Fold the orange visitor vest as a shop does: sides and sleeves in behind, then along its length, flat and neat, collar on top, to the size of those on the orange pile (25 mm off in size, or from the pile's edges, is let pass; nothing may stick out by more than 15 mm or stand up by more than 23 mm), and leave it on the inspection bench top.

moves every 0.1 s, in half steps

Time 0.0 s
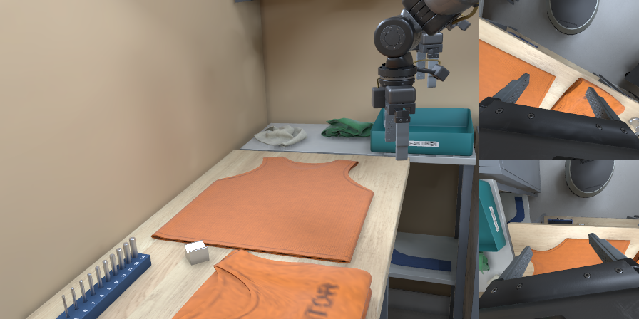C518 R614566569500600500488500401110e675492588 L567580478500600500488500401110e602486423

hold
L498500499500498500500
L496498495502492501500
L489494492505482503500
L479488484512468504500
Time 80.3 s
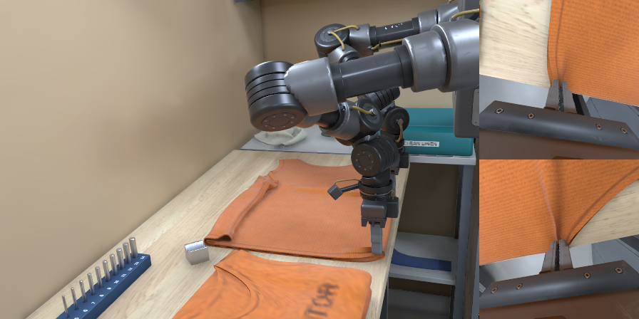C518 R589639555504600498537500593004e561542604 L560639484504600498536500593004e508545459

R494488503494500485500 L496486503494500485500
R494486503494500485500 L495484502494502485500
R494484503492500485500 L492484502493500483500
R489482503493500483500 L488484505493500483500
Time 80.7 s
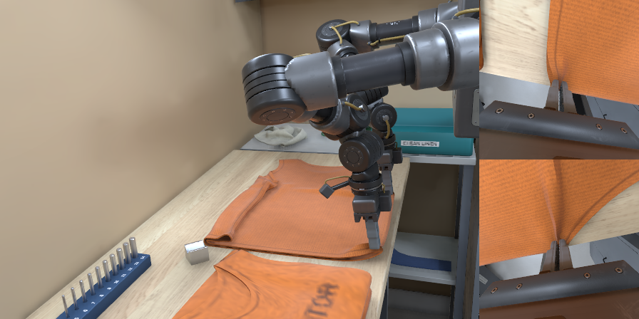C518 R587637555514599495537500593004e563539611 L559637485514599494537500593004e507541454

R485480506492500482500 L485482506493500480500e496470478
R483478507493500480500 L483478507493500480500
R482478508491500479500 L480476507493500480500
R480478507491500479500 L481476510493500480500
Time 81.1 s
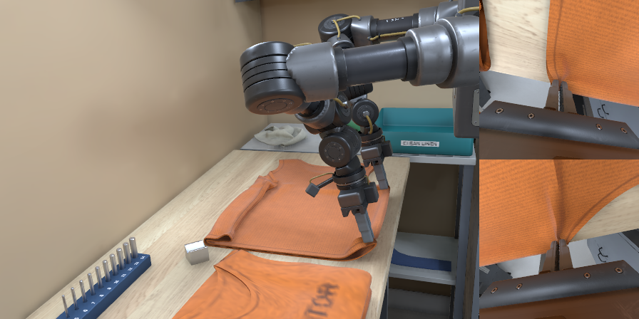C518 R584633556527596490537500593004e566536617 L556633486527596489537500593004e507535451

R477480508491500479500 L479480509492500477500
R475484509492500477500 L476484510492500477500
R474490511492500477500 L472490510490500476500
R470492513490500476500 L469494511490502476500
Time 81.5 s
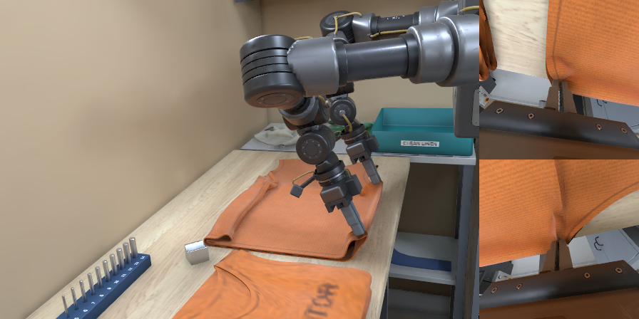C518 R579629558540590484537500593004e567534619 L551629488541590484537500593004e507533450

R467496514490500476500 L467496511490502476500
R466498516490500476500 L466496513489500478500
R467500514492500477500 L467498514491500479500
R466500513494500481500 L468502512492500482500
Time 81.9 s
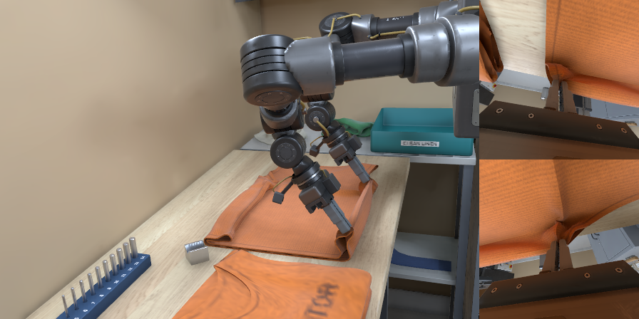C518 R573629561554581478537500593004e566535617 L545628491554581478537500593004e507533456

R467506511494500485500 L468508512494500485500
R468512512495500488500 L468512512495500488500
R471518512495500488500 L469518511497500489500
R471518512498500492500 L471518512496500491500
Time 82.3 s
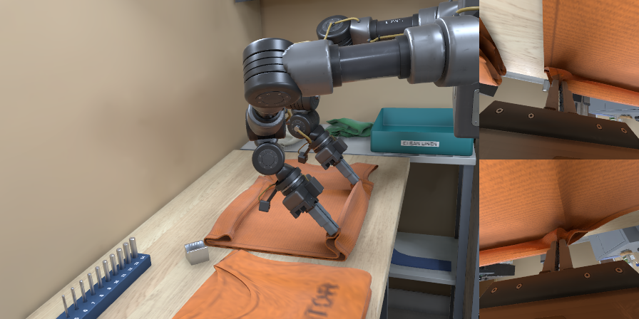C518 R566631563562575475537500593004e563537611 L539630493562575476537500593004e508536464

R474518511498498495500 L472518510
R474516511499498497500 L474516511499502497500
R478516511499500497500 L477516508
R479514509 L480514507498500499500
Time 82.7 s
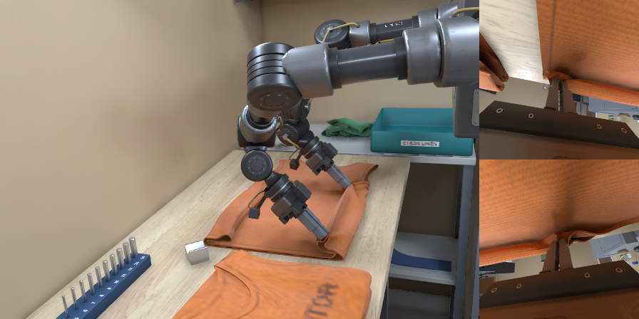C518 R561634565564572474537500593004e561540604 L533634495564573475537500593004e509539471

R482514508 L480514507
R483512507 L482512508
R485512506 L484512505
R486510504 L488510505
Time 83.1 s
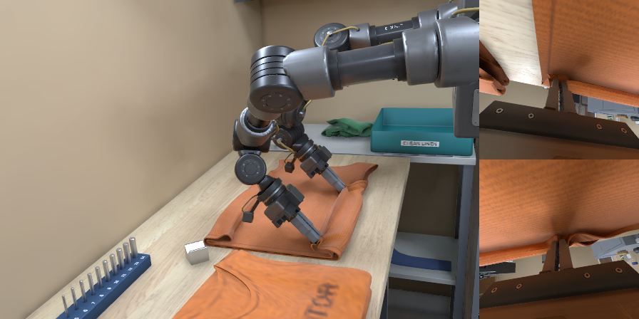C518 R558636567564572474537500593004e560542600 L530636497564572474537500593004e510541476

R491508504
L497502501
hold
R500500500
hold
R497500501 L497500501
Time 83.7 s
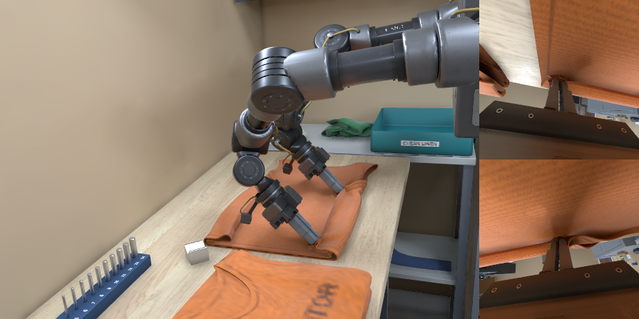C518 R557637567564572474537500593004e559542599 L529637497564572474537501593004e511541477

R491502504 L492502502501500498500
R486504504 L488502505
R485504506 L485504506
R488502505500500500510 L486502504500500500510
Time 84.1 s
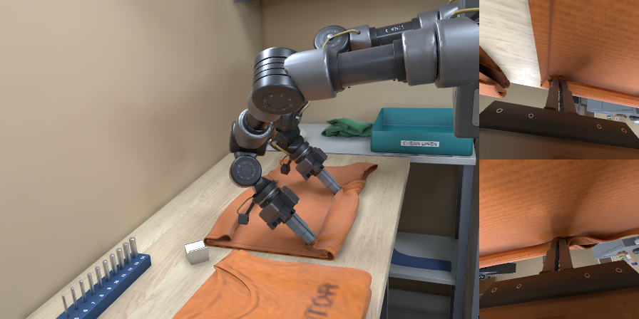C518 R555638568564572474537500593004e559543596 L527637498565572475537500593004e512542479

R493502505500500500506 L490502501500500500505
R497502505500500500515 L494500499500502500514
R501502507 L496500495
R501500510500500500518 L497500494499500502511
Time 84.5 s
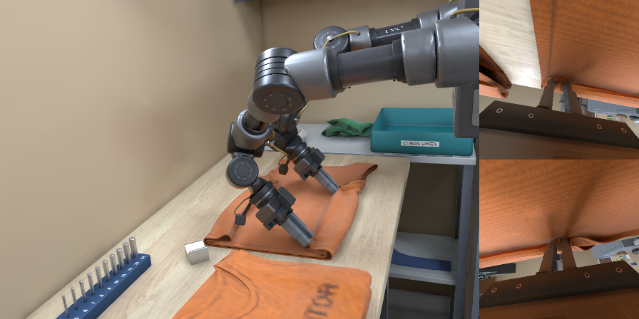C518 R554638569565572474537500593018e559543595 L525638498565572474537500593018e512542481

R501500510 L495500493
R501498510501500503508 L495500493500500500509
R501498507 L495498493501500503500
R498496508503500504506 L496496495503500504506
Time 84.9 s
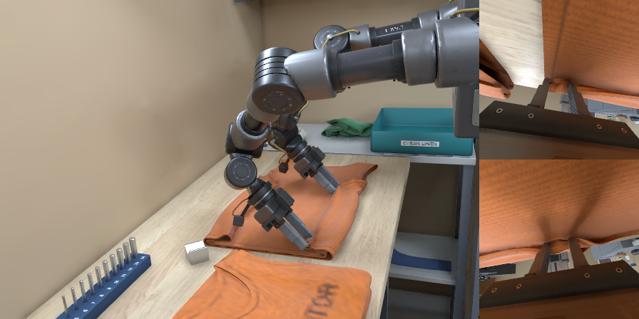C518 R554638571564573474537500593036e559542597 L524638496564572474537500593036e512542480

R496494507503500504500 L492494498502500505500
R490488506502500508500 L488490501502500508500
R485484508504500514500e507480529 L483484507504500514500
R478474511509500521500e511468542 L477474508509500521500
